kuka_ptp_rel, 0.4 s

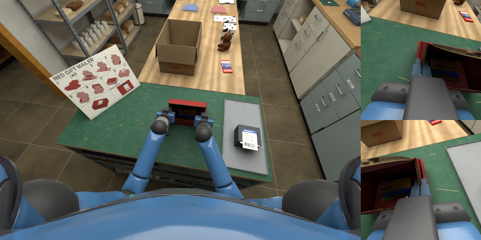R joints -21 -6 113 -32 -57 37, 556 -136 91, 83 -15 -53, -18 -98 -1, 6. L joints -20 -1 108 -12 -49 14, 590 65 96, 84 -14 -52, -16 -99 1, 6. Torso joints 758. Base. Head 0 58. Camera 98 0 770, 53 0 -85, 0 -100 0

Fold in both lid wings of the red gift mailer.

R: PTP_REL {A1 -0.08, A2 -0.11, A3 0.16, A4 -0.08, A5 -0.04, A6 0.06}
R: GRIP(3.8)
L: PTP_REL {A1 -0.03, A2 -0.12, A3 0.18, A4 -0.04, A5 -0.02, A6 0.03}
L: GRIP(20.3)
